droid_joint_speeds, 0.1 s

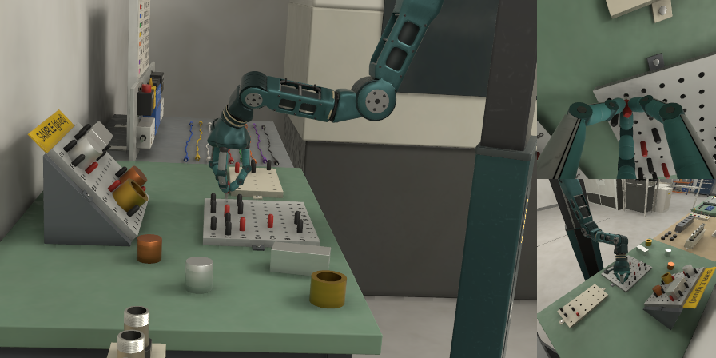R joints -28 13 86 -31 -73 -128, 476 152 56, 0 0 -100, -93 36 0, 5, tips 0 -11 151, 10 6 151, -9 5 151. Torso joints 811. Base. Camera -238 1686 499, 36 -90 -24, -92 -38 6

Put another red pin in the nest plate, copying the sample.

[-0.01, 0.00, -0.07, -0.02, 0.06, 0.05, 0.88, 0.000, 0.000, 0.000, 0.000, 0.000, 0.000, 0.000, 0.000, 0.000, 0.000, 0.000, 0.000, 0.00]
